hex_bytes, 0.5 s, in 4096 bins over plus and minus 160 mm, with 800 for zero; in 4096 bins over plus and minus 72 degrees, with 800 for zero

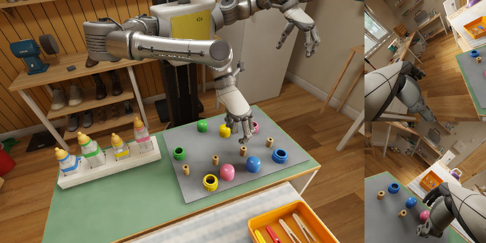R 135 435 424, -3 100 -1, 40 0 -92, 60, tips 12 13 134, 26 89 135, 7 89 135, -11 43 72. L 414 318 738, 0 100 0, -67 0 74, 104, tips 9 10 133, 25 -112 135, 7 -113 135, -11 -113 131. Base. Camera 1413, -6 66 74, 100 9 0

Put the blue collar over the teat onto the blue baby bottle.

CE3B0194780881E69B6A98008008008008008008008008008008008007FB7FF801800800800000800800800800800800800800800800800800800800800
